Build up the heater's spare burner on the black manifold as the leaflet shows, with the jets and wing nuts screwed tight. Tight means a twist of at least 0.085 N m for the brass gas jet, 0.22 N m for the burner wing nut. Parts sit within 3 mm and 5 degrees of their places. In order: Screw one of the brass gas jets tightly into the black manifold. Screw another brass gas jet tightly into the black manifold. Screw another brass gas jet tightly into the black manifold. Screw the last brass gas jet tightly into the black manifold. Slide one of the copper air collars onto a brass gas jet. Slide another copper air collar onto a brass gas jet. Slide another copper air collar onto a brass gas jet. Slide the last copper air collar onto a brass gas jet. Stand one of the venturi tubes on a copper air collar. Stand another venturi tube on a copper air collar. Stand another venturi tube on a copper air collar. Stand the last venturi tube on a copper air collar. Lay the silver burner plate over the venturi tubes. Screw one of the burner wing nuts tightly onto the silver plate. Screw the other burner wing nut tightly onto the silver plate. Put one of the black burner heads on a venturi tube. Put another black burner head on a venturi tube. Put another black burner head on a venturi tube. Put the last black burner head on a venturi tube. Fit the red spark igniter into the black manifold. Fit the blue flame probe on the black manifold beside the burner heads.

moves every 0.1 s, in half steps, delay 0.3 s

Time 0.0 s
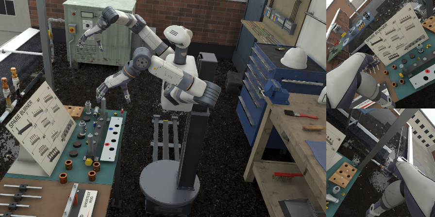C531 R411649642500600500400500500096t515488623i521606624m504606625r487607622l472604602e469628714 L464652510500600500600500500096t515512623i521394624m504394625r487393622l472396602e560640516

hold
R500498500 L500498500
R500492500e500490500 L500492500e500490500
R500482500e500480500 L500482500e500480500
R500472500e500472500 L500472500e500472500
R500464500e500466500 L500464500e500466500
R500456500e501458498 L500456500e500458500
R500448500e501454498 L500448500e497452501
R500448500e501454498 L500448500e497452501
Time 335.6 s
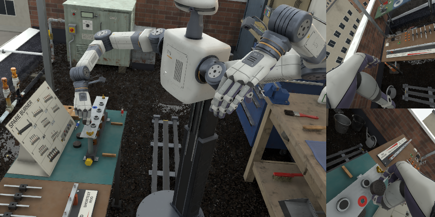C531 R430699535498600500533501406022t515521624i516572625m507545563r490542556l478541551e432633635 L552585401500600500584500555096t515512623i521394624m504394625r487393622l472396602e628574459

hold
hold
R500502500
R500506500
R500508500
R500510500e498496496
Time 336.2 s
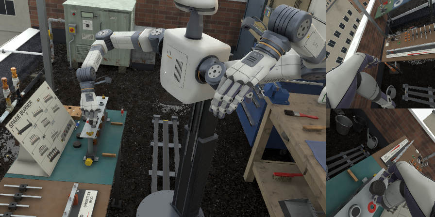C531 R435700536499600500533501406023t515521624i516572625m507545563r490542556l478541551e433633637 L552585401500600500584500555096t515512623i521394624m504394625r487393622l472396602e628574459

R500510500
R501508498
R501508498
R500508500
R499510502
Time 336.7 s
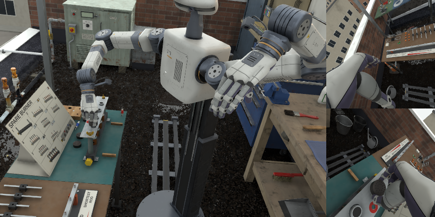C531 R435702536499600500534501406023t515521624i516572625m507545563r490542556l478541551e433633637 L552585401500600500584500555096t515512623i521394624m504394625r487393622l472396602e629574459

R500510500
R500508500
hold
hold
Rt501508499i501491499
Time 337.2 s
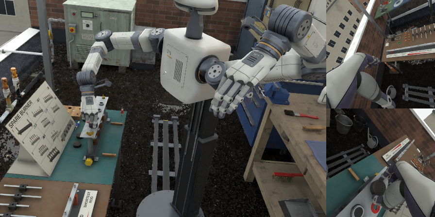C531 R435705536499600500533501406023t515521624i516572625m507545563r490542556l478541551e433634636 L552585401500600500584500555096t515512623i521394624m504394625r487393622l472396602e629574459

R500500500t500499500i500499500
R500498500t500498500i500502500
R500494500t500496500i500504500
R500486500t500492500i500509500m500499503r500499502l500499501
R500476500m500499506r500498506l501498505
R497460501t500496500i500504500r500499505l500499504
R489450503m500500506l500499503
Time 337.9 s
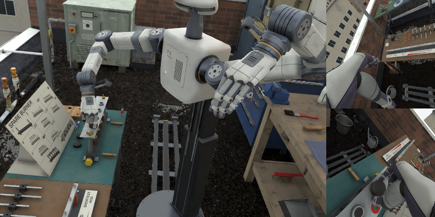C531 R435704536499600500534501406027t515518624i515575625m507545563r490542556l478541551e433634636 L552585401500600500584500555096t515512623i521394624m504394625r487393622l472396602e629574459

R469460505m500500505r500500502l501499504
R452480507m500499505r500500502l501499504
R444504509r500500502
R445522508r500500502
R451536509r500500502l500500501
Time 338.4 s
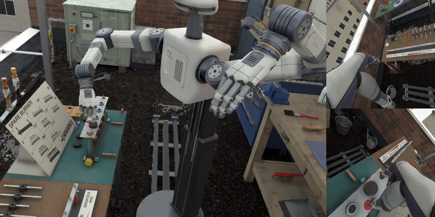C531 R433695537499600500534501406036t515512624i515581625m507544571r490541562l478539556e433631638 L552585401500600500584500555096t515512623i521394624m504394625r487393622l472396602e629574459

R456542509r500500502
R461546508
R466550508r500500501
R473554507e498516487
R478558506
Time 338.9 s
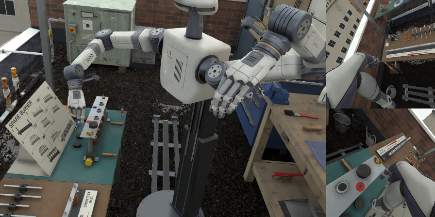C531 R419701539499600500534501406035t515512624i515581625m506543574r490540565l478539559e433633636 L552585401500600500584500555096t515512623i521394624m504394625r487393622l472396602e629574459

R484560507
R489560507500502500500
R494560506
R499560506
R503560506
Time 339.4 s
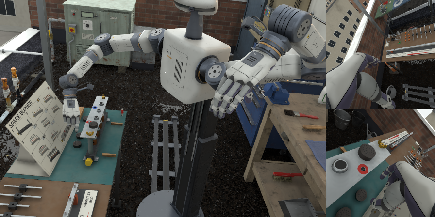C531 R412715541499600500534501406035t515512624i515581625m506543574r490540566l478539559e433639632 L552585401500600500584500555096t515512623i521394624m504394625r487393622l472396602e628574459

R503558506
R504548505e504518489
R503534502e502510492
R503518502
R502506501
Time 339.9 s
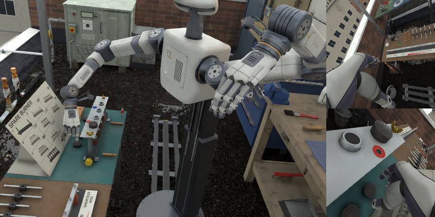C531 R412731543500600500533501406035t515512624i515581625m506543574r490540566l478539559e434647629 L552585401500600500584500555096t515512623i521394624m504394625r487393622l472396602e628574459

hold
hold
R498510499t500501500i500499500
R498520499t500506500i500494500m500500499r500500499
R499526497t500501500i500499500m500501500r500500501
R498526499t500507499i500494499m500500499r500500499l501500499
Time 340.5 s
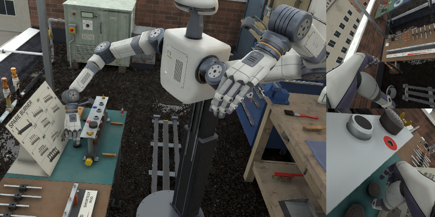C531 R412736543499600500533501406035t515512624i515581625m506543574r490540566l478539559e435648628 L552585401500600500584500555096t515512623i521394624m504394625r487393622l472396602e629574459

R500522500t500499500i500502500m500500501r500500501l501500500
R500516500
R500508500
hold
hold
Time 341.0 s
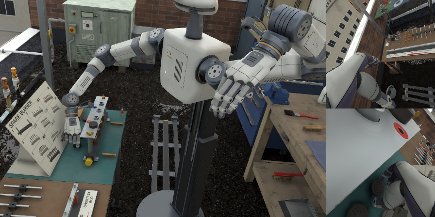C531 R412741543499600500533501406028t515517624i515576625m507543574r490540565l479539559e435652626 L552585401500600500584500555096t515512623i521394624m504394625r487393622l472396602e629574459

Rt500506500i500494500
R500500500t500502500i500498500
Rt500508499i500493499m500500499r500500499l500501499
Rt500504500i500495500m499500500r500500499l500501500
Rt500504500r500499500
Rt500502500
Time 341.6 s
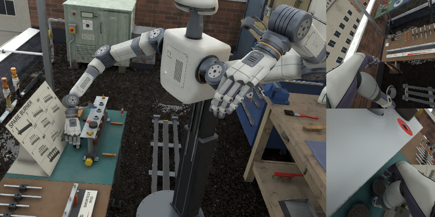C531 R412742543499600500533501406027t515517624i515576626m506543574r490540566l479539560e436653625 L552585401500600500584500555096t515512623i521394624m504394625r487393622l472396602e629574459

Rt501509498i501491498m500500498r500500498l500500498
Rt501515497i501485497m501500497r500500497
R500498500t501516496i501484496m501500497r500500497l501500497
R500480500t501518496i502483496m500500497r500500497
R500460500i502483496m500500497r500500497l501501498
R498438503m500500497r500500497l500500498
R497424510m500500497r500500497l500500498e492454530
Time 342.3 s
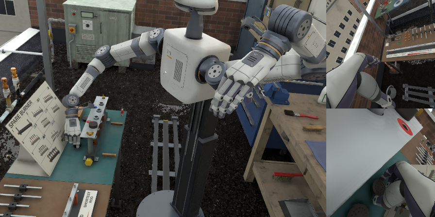C531 R412742543499600500533501406022t515521624i515573625m506543571r490540563l479540557e436652625 L552585401500600500584500555096t515512623i521394624m504394625r487393622l472396602e629574459

R496416514
R500416516m500500497r500501497l500501498
R502418517
R506418517
R516420516m500501498r500501499l500501498
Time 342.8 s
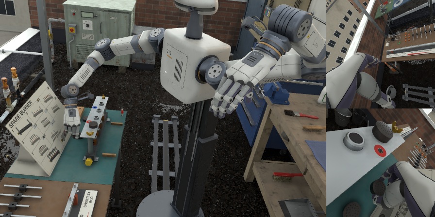C531 R412727544499600500533501406021t515521624i515572625m506543567r490539559l479540554e434643632 L552585401500600500584500555096t515512623i521394624m504394625r487393622l472396602e629574459

R529426514
R546436517
R561452519t500517496m500501499r499502499e517464539
R571472518500500500500
R572490516
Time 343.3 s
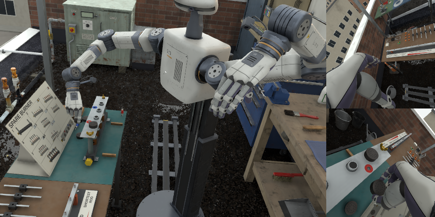C531 R415706549499600500533501406022t515521624i515572625m506544563r490541557l478542551e436634642 L552585401500600500584500555096t515512623i521394624m504394625r487393622l472396602e629574459

R562502513
R546506508
R526506503
hold
hold
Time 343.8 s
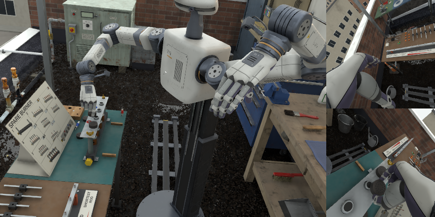C531 R432699553499600500533501405022t514522624i515573625m506545563r490543556l478542551e441628651 L552585401500600500584500555096t515512623i521394624m504394625r487393622l472396602e629574459

hold
hold
hold
R500502500
R502508501
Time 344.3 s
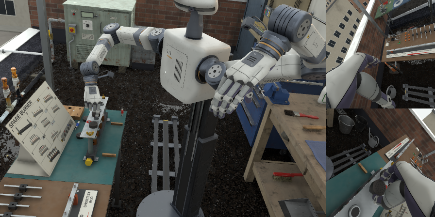C531 R435700554499600500533501406022t514522624i515573625m506545563r490543556l478542551e441628651 L552585401500600500584500555096t515512623i521394624m504394625r487393622l472396602e629574459

R502510501
R502510501
R500508500
R500508500
R500508500
R500508500
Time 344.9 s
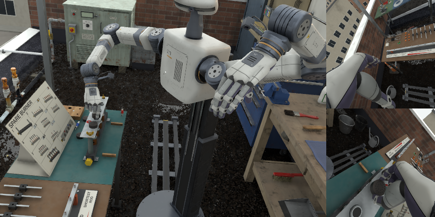C531 R435702554499600500533501406022t514522624i515573625m506545563r490543556l478542551e441628651 L552585401500600500584500555096t515512623i521394624m504394625r487393622l472396602e629574459

R500510500
R500508500
R500504500
R500502500
hold
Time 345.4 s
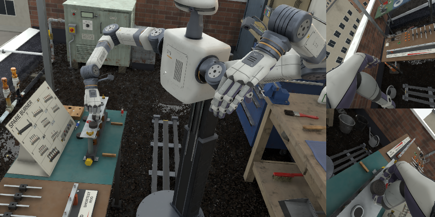C531 R435705554499600500533501406022t514522624i515573625m506545563r490543556l478542551e441629651 L552585401500600500584500555096t515512623i521394624m504394625r487393622l472396602e629574459

hold
Rt501513498i502487498
R500498500t501504499i501495499
R500496500t500499500i500501500
R500494500t500497500i500503500
R500486500t500496500i500505500
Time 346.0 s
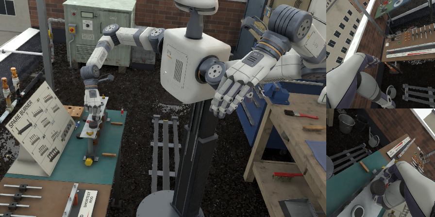C531 R435705554499600500533501406022t514521624i515572625m506545563r490543556l478542551e441629651 L552585401500600500584500555096t515512623i521394624m504394625r487393622l472396602e629574459

R500476500t500492500i500508500m500499505r500500503l500498504
R496460502m500498507r500499504l500499503
R489452503t501496500i500503500m500498507r500498507l501498506
R469460505m500500506r500499504l501500503
R453480510m500500505r500501503l500500503
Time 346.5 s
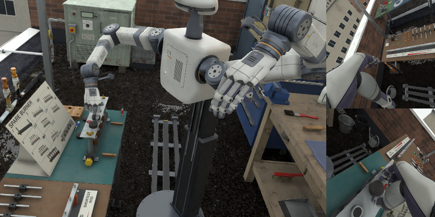C531 R435702554499600500533501406031t514516624i515579625m506545564r490543557l478541551e441628651 L552585401500600500584500555096t515512623i521394624m504394625r487393622l472396602e629574459

R444504514r500500502l500500502
R445522512r500500502
R450534511
R456540509r500499501l501500501
R460548509
